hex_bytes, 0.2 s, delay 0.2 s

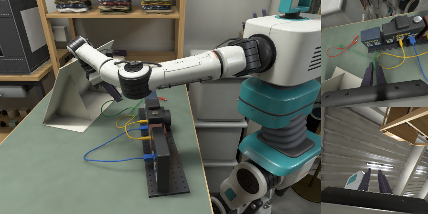R 421 143 1038, -39 -92 -6, -91 38 15, 26. L -175 447 842, 40 88 26, 19 20 -96, 10. Base. Camera 549, 0 51 86, 100 -1 0

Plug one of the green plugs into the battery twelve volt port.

800800800800800800CC287F8218BE800800800FFF800800800
